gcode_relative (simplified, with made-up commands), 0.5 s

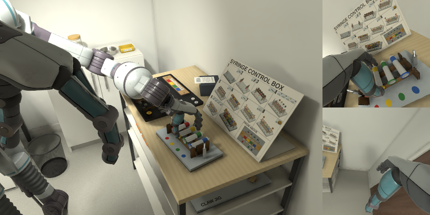R 591 -364 534, 0 0 -100, 100 0 0, 119, tips 21 -14 152, 30 130 154, 6 130 155. L 711 257 62, 2 2 -100, -79 -61 -3, 80, tips 22 -8 153, 34 -109 155, 9 -109 154. Base. Camera 769 -581 729, -16 82 -54, 99 14 -7

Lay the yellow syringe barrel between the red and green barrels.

T2 G91 G1 X0.8 Y0.7 Z-1.5 A0.0 B0.0 C0.0 S65.5
T2 M100 (thumb) 1.1 2.0 -0.1
T2 M100 (index) 0.9 -1.5 -0.1
T2 M100 (middle) 0.0 -1.6 0.3
